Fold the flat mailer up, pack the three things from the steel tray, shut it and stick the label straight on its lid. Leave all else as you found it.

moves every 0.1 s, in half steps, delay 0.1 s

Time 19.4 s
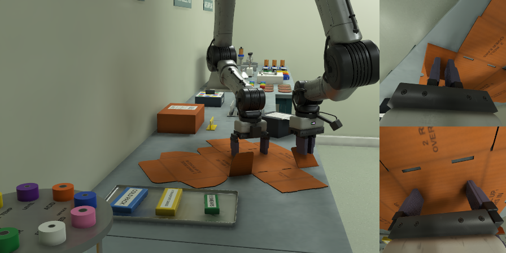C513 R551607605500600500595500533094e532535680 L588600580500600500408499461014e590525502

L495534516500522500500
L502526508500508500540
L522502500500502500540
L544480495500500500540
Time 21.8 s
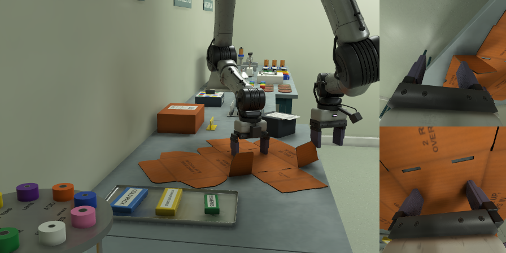C513 R551607605500600500595500532094e532535680 L604591579501600501405501468067e597522500

L447482478e472496480
L445490479
L449492479
L469482490
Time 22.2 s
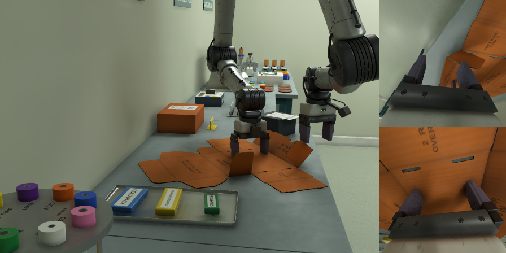C513 R551607605500600500595500532094e532535680 L594587575500600500405500468068e592521496

L488472507
L492490538
L482522562
L477552561e477540566
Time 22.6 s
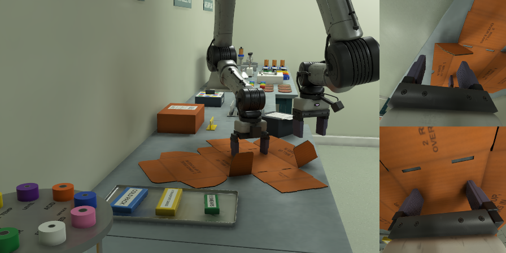C513 R551607605500600500595500532094e532535680 L591586582500600500405500468068e591525501

L484570544e476532556
L491582525e483524546
L492580516e488518537
L488544504e488510519
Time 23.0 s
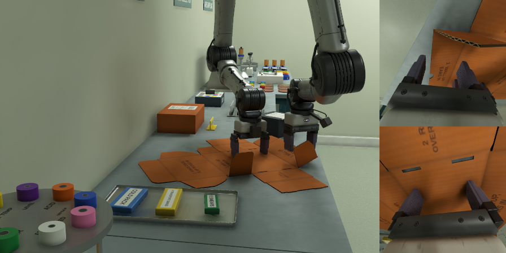C513 R551607605500600500595500532094e532535680 L588602590500600500405500468068e587530512

L482502495
L479476489
L480470490498500499460
L475470487498500499460
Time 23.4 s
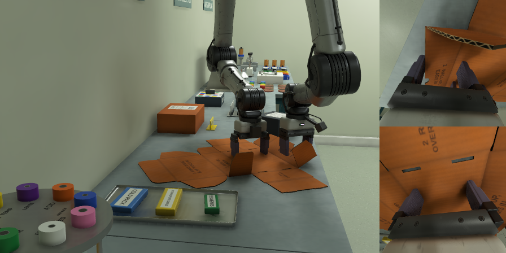C513 R551607605500600500595500532094e532535680 L584600589500600500405500468069e585530510

L471474486499500502460
L471486486499498502460
L471500486498498503460
L479510489501500503466
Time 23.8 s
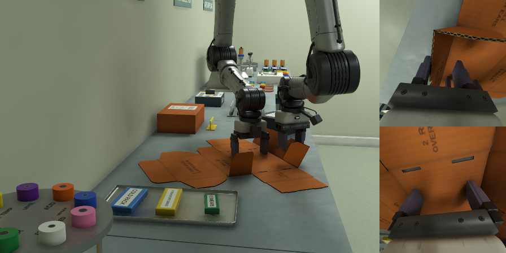C513 R551607605500600500595500532094e532535680 L580596587501600500406501467039e583529508

L485516490
L490524494
L493528496
L498530496
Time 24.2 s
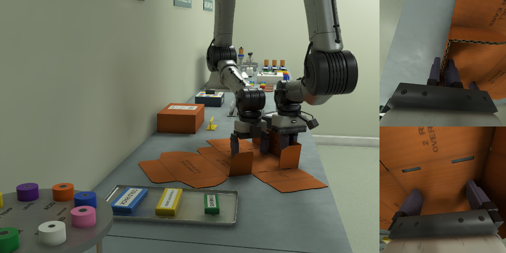C513 R551607605500600500595500532094e532535680 L578601587500600501405500468014e582530508

L499530494497500501486
L500528496
L498522496500500500500
L502520497
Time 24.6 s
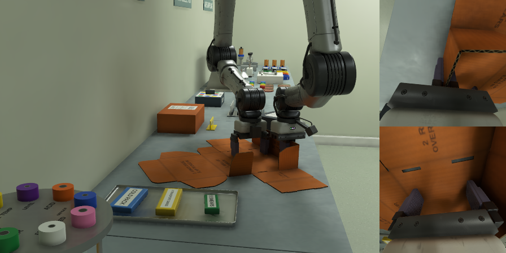C513 R551607605500600500595500532094e532535680 L577604587500600500405500468003e582530510

hold
hold
R501492510500500500460
R501460520500500500460
R501432536500500500460
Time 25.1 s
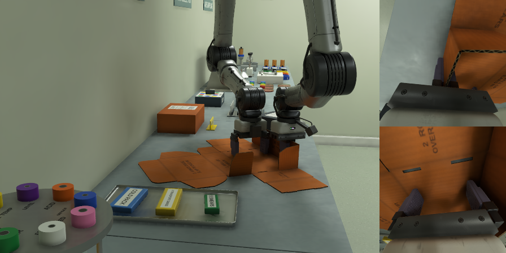C513 R551604607500600500595500532094e532534683 L577604587499600500405499468002e582530510

R501422546
R506426561
R512434570500500500460
R527448577500500500460
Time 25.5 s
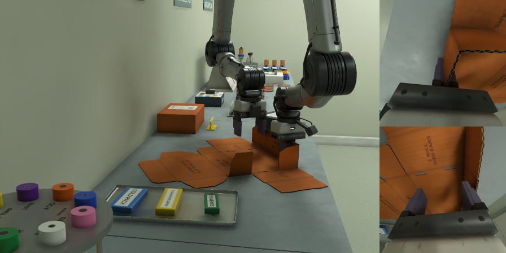C513 R553589618500600500595500532066e531529696 L577604587499600500405499468002e582530510

R540464578500500500460
R554482575500500500460e516466557
R561498568502500501460
R554514553500500500460
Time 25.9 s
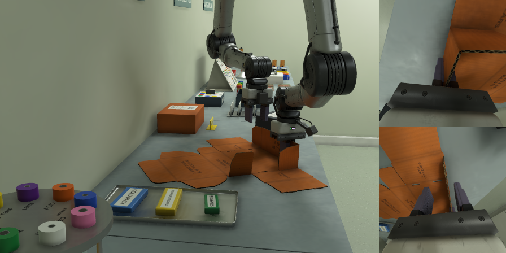C513 R563585634500600500595500532038e534522708 L577604587499600500405499468002e582530510

R542530541500500500462
R522546526
R508556510
R488554497
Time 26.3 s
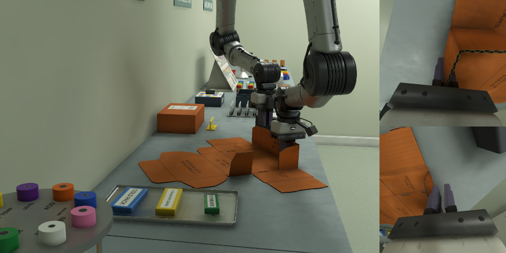C513 R569593639500600500595500532002e537521710 L577604587499600500405499468002e582530510

R471548493
R453532491
R444516488
R442504479
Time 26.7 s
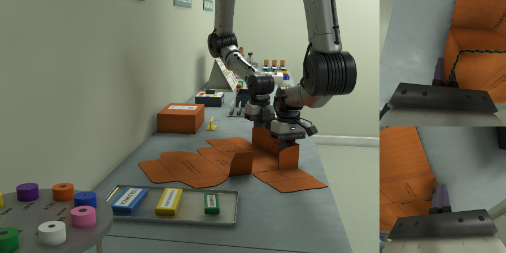C513 R561600637500600500595500533000e533523708 L577604587499600500405499468002e582530510

R446502466e466512476
R457500449
R471500438
R492500435
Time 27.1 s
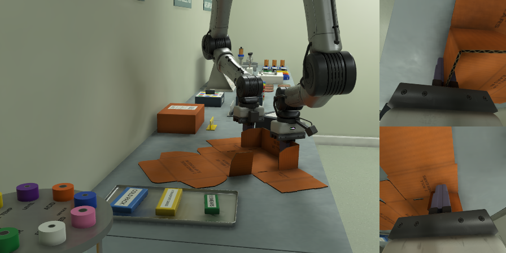C513 R552601628500600500595500533000e528526701 L577604587499600500405499468002e582530510

R505500437
R526500441
R538500448
R538500467
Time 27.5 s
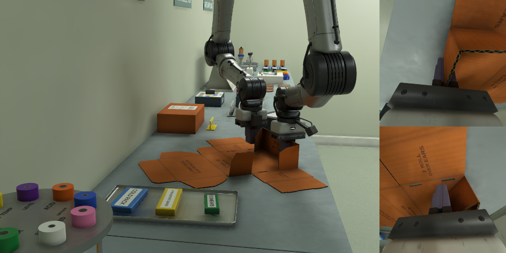C513 R556601615500600500595500533000e532531690 L577604587499600500405499468002e582530510

R526498486
R519500496
R510500495500500500514
R473496490
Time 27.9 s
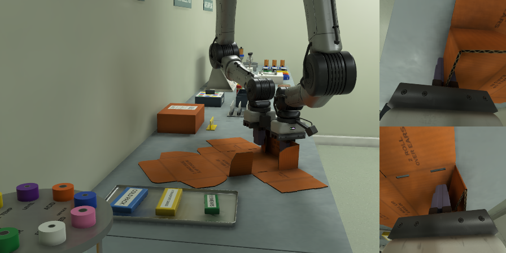C513 R560601613500600500595500533000e536532688 L577604587499600500405499468002e582530510

R429490488
R409492494500506500500
R416496505502512501500
R428502520502522501500
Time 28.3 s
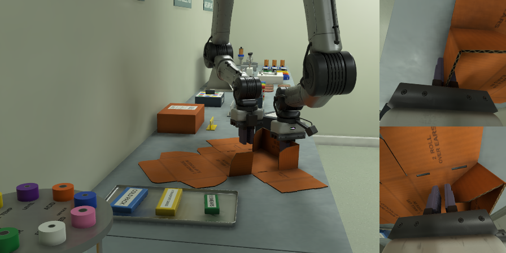C513 R545599612500600500596500529014e528532689 L577604587499600500405499468002e582530510

R433508531503530502500e476488527
R436512540503536502500
R439512544503536502500
R442512546503536502500
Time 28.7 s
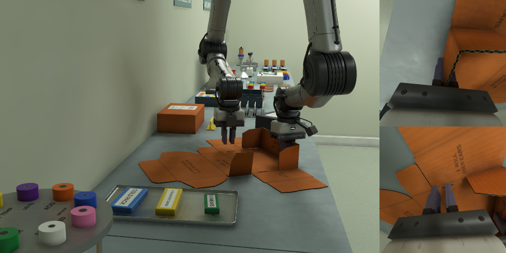C513 R530601620499600503600501502014e524529695 L577604587499600500405499467002e582530510

R443514544502536504500
R443514544502536504500
R442514546503534502500
R440512545503534502500
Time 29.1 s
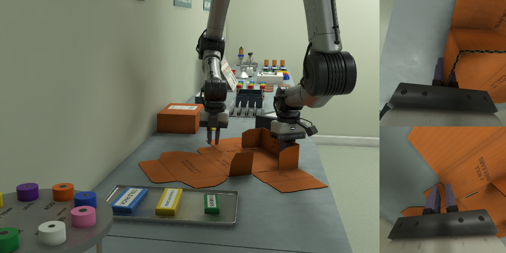C513 R519604628498600505598503480014e523526701 L577604587499600500405499467002e582530510

R444512543503534502500
R466508528502522501500
hold
hold
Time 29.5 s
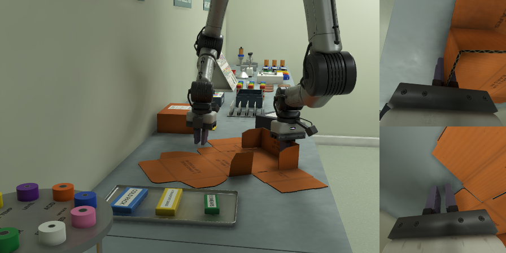C513 R512606634498600507593504464014e522524704 L577604587499600500405499468002e582530510

R500500500
hold
R501506498
R502512497
R500514496
R500510496
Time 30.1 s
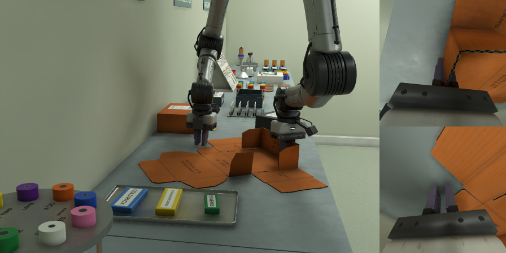C513 R512607633498600507593504464014e522525703 L577604587499600500405499468002e582530510

R504506490
R506502483
R507490481497500501500
R506474483496500500500
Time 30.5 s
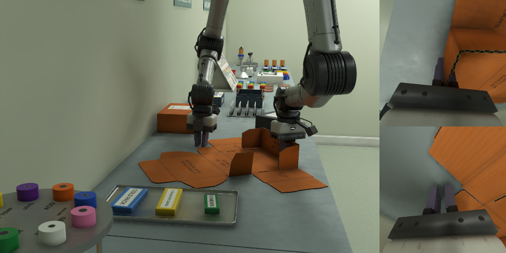C513 R512608632498600508593505465013e523525702 L577604587499600500406499467002e582530510

R509466482492500497500
R511464479487500494500
R513466475483500494500
R516468472481498493500
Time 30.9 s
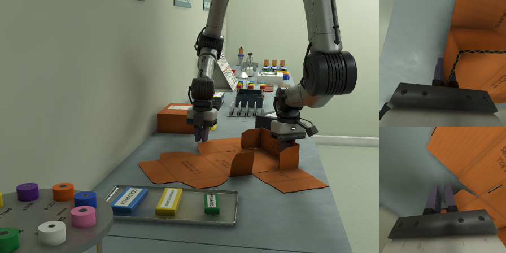C513 R512601630499600502593502464013e522524705 L577604586499600500406499467002e583530509

R516472468483496494500
R518476464487492494500
R522482455494482498500
R522488450501472503500e485520460
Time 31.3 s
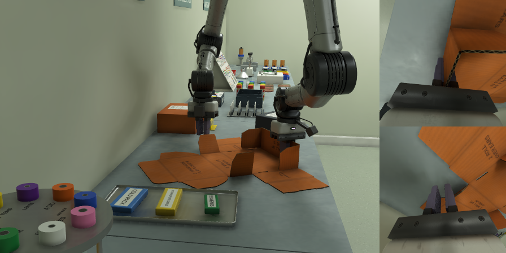C513 R515595624503600493595495468014e522524704 L577604586499600500406499466002e582530510

R518492450507466504500
R517500454510464504500
R519508455510462504500
R517514459507462504500
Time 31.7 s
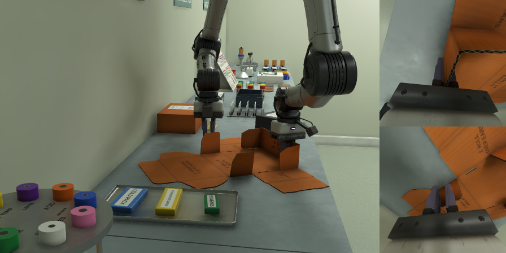C513 R519594614501600498600499492014e518529693 L577604586499600500406499466002e582530510

R516520460503462502500
R515524465500462500500
R513530468500462500500
R512536474500464500500
